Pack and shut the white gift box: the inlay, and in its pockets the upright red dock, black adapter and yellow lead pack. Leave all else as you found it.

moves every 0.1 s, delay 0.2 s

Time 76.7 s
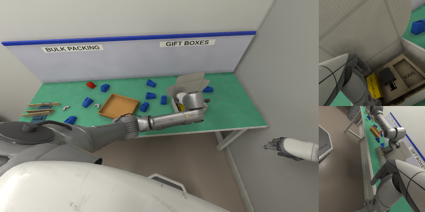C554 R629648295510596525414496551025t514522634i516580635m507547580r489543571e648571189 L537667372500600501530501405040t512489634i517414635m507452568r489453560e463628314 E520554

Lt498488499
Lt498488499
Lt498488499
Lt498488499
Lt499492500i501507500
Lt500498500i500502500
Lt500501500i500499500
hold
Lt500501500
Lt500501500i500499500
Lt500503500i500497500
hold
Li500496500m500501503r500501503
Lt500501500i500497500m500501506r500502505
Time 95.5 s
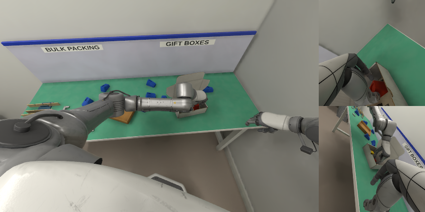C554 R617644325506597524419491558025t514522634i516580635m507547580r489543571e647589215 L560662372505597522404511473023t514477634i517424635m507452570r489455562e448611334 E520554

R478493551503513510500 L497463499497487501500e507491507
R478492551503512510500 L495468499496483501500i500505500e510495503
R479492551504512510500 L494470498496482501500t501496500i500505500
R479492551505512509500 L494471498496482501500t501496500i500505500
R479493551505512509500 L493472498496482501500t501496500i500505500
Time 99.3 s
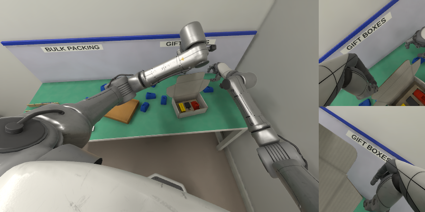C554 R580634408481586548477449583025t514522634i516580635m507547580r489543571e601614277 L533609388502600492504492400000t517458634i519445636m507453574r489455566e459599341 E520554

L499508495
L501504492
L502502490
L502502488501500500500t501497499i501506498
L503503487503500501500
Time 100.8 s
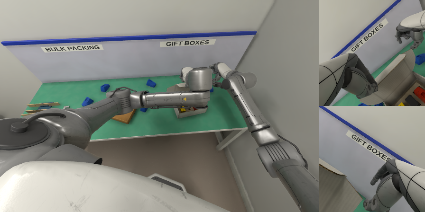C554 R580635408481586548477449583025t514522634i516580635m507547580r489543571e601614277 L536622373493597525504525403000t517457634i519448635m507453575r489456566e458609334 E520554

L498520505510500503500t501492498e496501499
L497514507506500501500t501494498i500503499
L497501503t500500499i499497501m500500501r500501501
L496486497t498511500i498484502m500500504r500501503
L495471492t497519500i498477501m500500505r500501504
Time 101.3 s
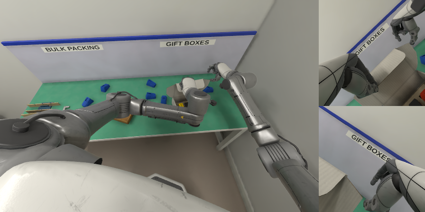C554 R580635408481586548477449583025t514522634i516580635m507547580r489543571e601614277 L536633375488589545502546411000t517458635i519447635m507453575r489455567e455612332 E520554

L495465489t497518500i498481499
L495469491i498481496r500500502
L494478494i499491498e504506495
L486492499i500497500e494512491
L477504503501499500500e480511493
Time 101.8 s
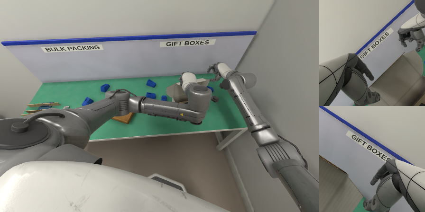C554 R580635408481586548477449583025t514522634i516580635m507547580r489543571e601614277 L534621371489588546501546411023t514477634i516423635m507453580r489457571e455610334 E520554

L464512507502496497500e466508494
L456517511503494495500i500501500e458510490
L454520515504493493500e455509488
L458521520504493493500e459506488
L465520524504493494500e466502491
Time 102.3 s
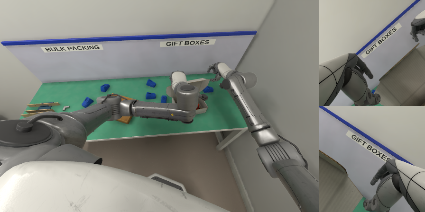C554 R580634408481586548477449583025t514522634i516580635m507547580r489543571e601614277 L521622374490588547507547412026t514479634i516420635m507453580r489457571e443615330 E520554

L472520527504495496500
L484516523503497498500
L494512515
L500505506
L501501501
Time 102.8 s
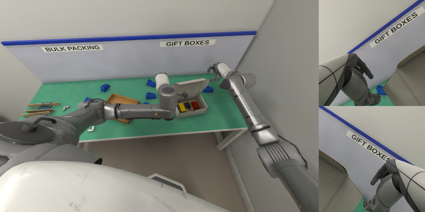C554 R580635408481586548477449583025t514522634i516580635m507547580r489543571e602614277 L505633386493586551520552417026t514479634i516420635m507453580r489457571e427617325 E520554

hold
hold
R496499495500501500500 L505499501500501500500
R493499491501503500500 L509499502500502500500
R494499489 L510499499
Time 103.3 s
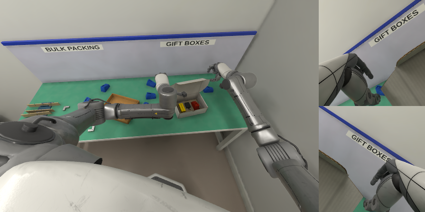C554 R580635408481586548477449583025t514522634i516580635m507547580r489543571e601615277 L505635388493585551520552417026t514479634i516420635m507453580r489457571e428617325 E520554

R496498490 L508499495
R498499490 L507499492
R499500488 L506499490
R498500486 L507499488
R497500485 L509499487500501499500t500499499e508502500
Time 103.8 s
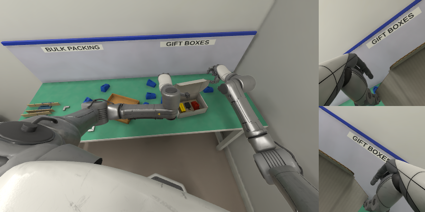C554 R578635403483585549479448583025t514522634i516580635m507547580r489543571e600619272 L509635386494585551518552416027t514480634i516420635m507453580r489457571e431618325 E520554

R494500484 L513499488t500498499e511502501
R491500482 L515500488e516503500
R489500483 L517500489t500497500
R487501484 L517500491
R487502486498497502500t500500501 L516501493499502499500
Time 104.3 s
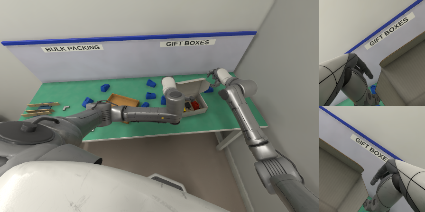C554 R576635396483585549479448583025t514522634i516579635m507547580r489543571e600623267 L514635381495586551518552416026t514479634i516420635m507453580r489457571e434619325 E520554

R488502488497494503500 L515501495498506497500
R491502490495489504500 L512502495497511494500
R492504491494486504500 L509504495497514493500e479496501
R495504492493484505500 L507505495496516492500t500501500
R496505492492484505500 L506505494495517492500
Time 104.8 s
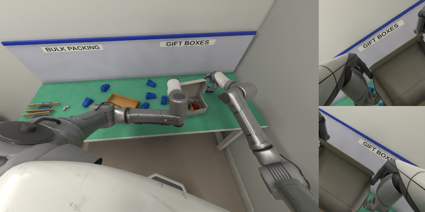C554 R570636389474587542472451583025t514522635i516579635m507547580r489543571e603624263 L522636378504587549511548413025t514477634i516420635m507453580r489457571e438620324 E520554

R496505492492484505500t500500499i501500500e518474516 L504505494495516492500
R498505492492485504500t500501499i501499500 L503506494495515492500
R499507491493488504500 L502508492496511494500
R500508490495492503500 L502510491497507496500
R501511489 L503512489499504498500
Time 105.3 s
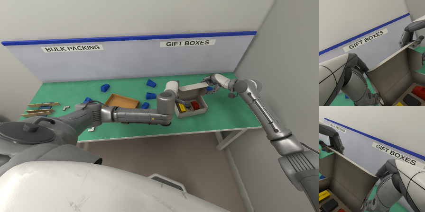C554 R568640384458589520452460578026t514521634i516581636m507547580r489543571e615610269 L526640374529589536491540409026t514478634i516420635m507453580r489457571e422617323 E520554

R502513488499498500500 L503514488t500500501e499505494
R502516488500499500500 L502515489500500499500e501506494
R502516490i500498500 L501516491
R502516493 L501516492
R502514494 L500513493t500501499i500499500
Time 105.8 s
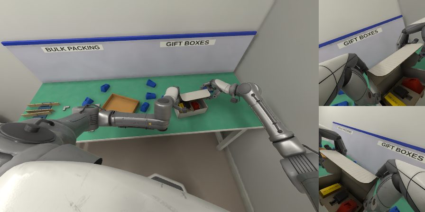C554 R569647380456588517450460577026t514521634i516581636m507547580r489543571e616611267 L528647370532588534489539409026t514479635i516420635m507453580r489457571e421619320 E520554

R502510497500498500500 L495501495t499505499i500496500
R502504499500496500500 L489488496t500502499i500499500
L484477496t499503500i500497500e486490505
R500499500499498499500t500502500i499497499 L483473495499500501500t499505500i500495500e486488508
L489472495497499502500t499508500i500491500e495489510
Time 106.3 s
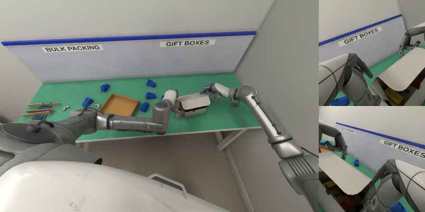C554 R570652378455588516447460575027t514521634i517581636m507547580r489543571e615613266 L524646367532588534489539409031t513482634i516417635m507453580r489457571e417620318 E520554

L497475495495498503500t498510500i500490500e507493511
Ri500497500 L509479495494497503500t499509500i500491500e521496514
Rt500504500 L519485495493496503500i500495500e533499515
Rt500508499i501493499m500500497r500500498 L533490496490496505500e550500517
Rt500507499r500500497 L544494498488495506500e563499517
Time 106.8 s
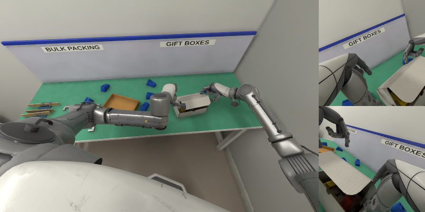C554 R570651378456588514446461574026t514521634i516581635m507547580r489543571e615612267 L523635365528592528491532406049t511494634i516404635m507453580r489457571e419617322 E520554

Rt500507499i501492499m500500496r500500497 L549498502488495506500e567496515
Rt500503500i501495500m500500497r500500497 L547502506490496505500e560494510
Rt499501500i500496500m500500497r500500497 L536505507494498503500e543495505
Rt500499500i500497500r500501498 L524506505498499501500e525497502
Ri500498500 L511504502
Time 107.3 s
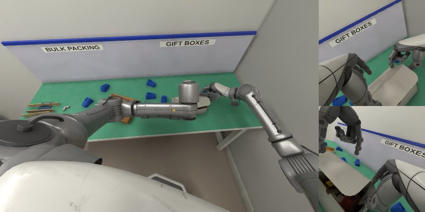C554 R570651378456588514446461574021t515526634i517580635m507547575r489544566e615612267 L546636365518598511496512401051t511495634i516403635m507453580r489457571e451616330 E520554

Rt500498500m500500501r500500501
Rm500500502r500500502
Ri500498500r500500502
Rm500500502r500500502
Rt500499500
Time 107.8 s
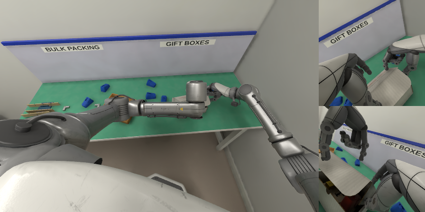C554 R570651378456588514446461574023t514525634i517580636m507547576r489544567e615612267 L549637366518598511497512401051t511495634i516403635m507453580r489457571e454615330 E520554

Ri500498499m500500502 L499499500
Rr500500501
L499499500
Ri500499500
hold
Ri500498500
L499502500
L500506500499499500500
L500510500498498500500
L501511500497498500500
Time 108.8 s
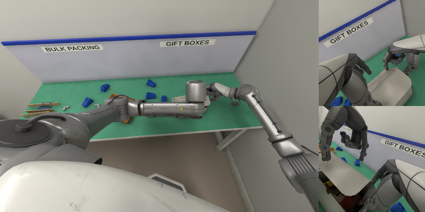C554 R570651378456588514446461574023t514524634i517580635m507547578r489544569e615612267 L549637367518598511497512401051t511495634i516403635m507453580r489457571e454615330 E520554

R502496500t499497501i499501501 L500512501496498500500
R506489502t497486502i499512502m500500501r500499501 L499512503493499500500
R513482505500501499500t496475501i500523501m500500502r500499502 L498512505491500500500
R519477507500502498500t496475499i500524499 L498512505490500500500
R525476506499503497500 L498510504t500499500i500502500
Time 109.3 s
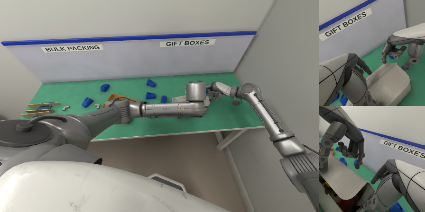C554 R572649379456588515446461575037t513515636i516589637m507547579r489543570e615611267 L549644367517598503500503400051t511495634i516403635m507453580r489457571e455617328 E520554

R530478504498505496500 L497507502501500500500t500494500i500507500m500500499r500500499
R533482502497506494500 L497504501506500499500t500493500i500508500m500500497r500500497
R535486500497507492500 L497502500507500499500t500492500i500508500m500500497r500500497e494500500
R532490500497507492500 L497502500507500500500t500492500i500507500m500500497r500500497
R525492500497505493500 L497502501507500500500t500492500i501507500m500500498r500499498
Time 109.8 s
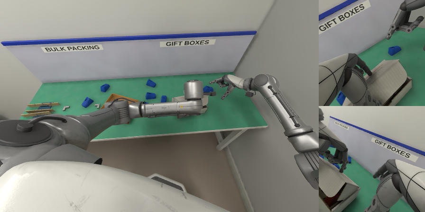C554 R587639381464592515449467580067t509494634i516608636m507547580r489543571e622604268 L549648369518598500500500400045t512492634i516409635m507453578r489457569e454618327 E520554

R515495499498503496500 L498504499507500500500t500492500i501506500m500500498
R506497499 L498506497509500500500t499493500i500506500
R501499499500501499500 L499508495510500500500t500493499i500506499
L499508495509500500500t500494499
L499507496508500499500t499494499i500506499r500500499
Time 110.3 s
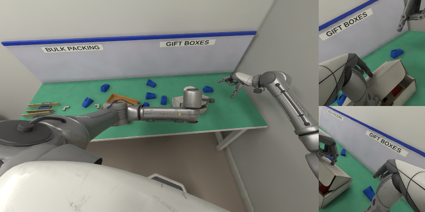C554 R597637381472595514453474584067t509494634i516608636m507547580r489543571e626599267 L548650369517598514499514401036t513486634i517414635m507453575r489456567e452619326 E520554

L499507496507500499500t499494500i500507500m500500499
L499507495505500500500t499498500i500503500
L500507495503500500500t500501500i500499500m500500501r500500501
L500507494500500500500t500500499i500501500m500500501
L499508492495500500500t500499500i500501500
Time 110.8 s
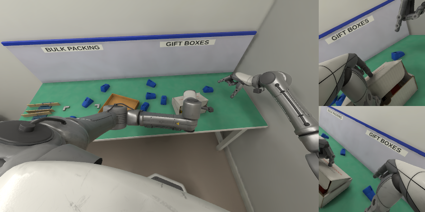C554 R597637381473595514453474584067t509494634i516608636m507547580r489543571e626599267 L548653368517595526499526404035t513484634i517414635m507453574r489456566e451622323 E520554

L499508492491500500500t500499500
L499507495489500500500t500499500i500502500e502499502
L499505497488500500500t499503500i500501500
L499503499488500500500
L499502499491500500500t500502500
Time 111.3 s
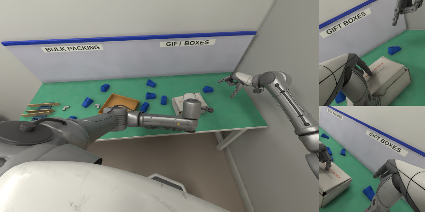C554 R597637381473595514453474584067t509494634i516608636m507547580r489543571e626599267 L548657365518597515499516401038t513485634i517410635m507453575r489456567e451623322 E520554

hold
Li500503500
Li500504500
hold
L499495499t500503500i500501500m500500501r500500501
L499486499t499507500i500496500m500500503r500501502
L493474497501500500500t498511500i499489500m500500504r500501503
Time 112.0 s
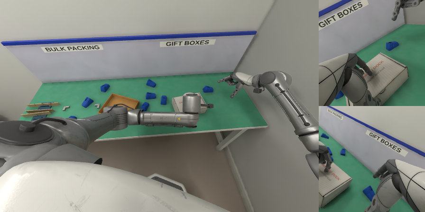C554 R597637381473595514453474584067t509494634i516608636m507547580r489543571e626599267 L548658364518598505499506400041t512488634i517409635m507453575r489456567e452622323 E520554

L484465492504500500500t498512500i499487500e490494507
L474462486506500500500t498512500i499488500r500500502e481495506
L467464482508500500500m500500501e476497503
L468471483508499500500i500497500
L475479487506499500500
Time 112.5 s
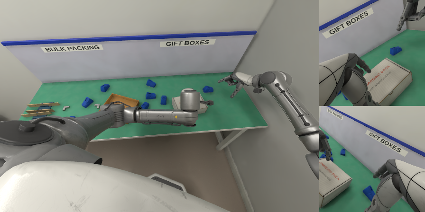C554 R597637381472595514453474584067t509494634i516608636m507547580r489543571e626599267 L541643360518598511499512401066t510505634i516393635m507453579r489457571e445620325 E520554

L485488492503500501500
L493495496
hold
hold
hold
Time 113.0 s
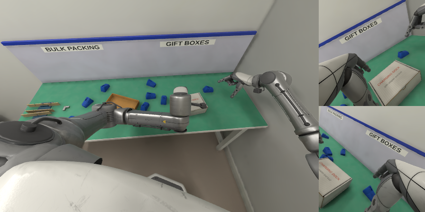C554 R597637382473595514453474584067t509494634i516608636m507547580r489543571e626599267 L532635356517597519499519402068t509506634i516391635m507453580r489457571e440620324 E520554

hold
hold
hold
hold
hold
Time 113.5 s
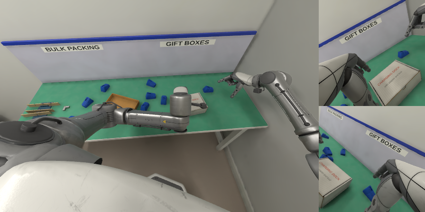C554 R597637381473595514453474584067t509494634i516608636m507547580r489543571e626599267 L532635356517597518499519402068t509507634i516391635m507453580r489457571e440620324 E520554

hold
hold
hold
hold
hold
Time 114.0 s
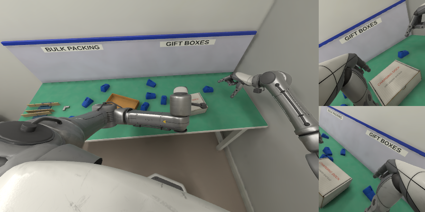C554 R597637381473595514453474584067t509494634i516608636m507547580r489543571e626599267 L532635356517597518499519402068t509507634i516391635m507453580r489457571e440620324 E520554

done
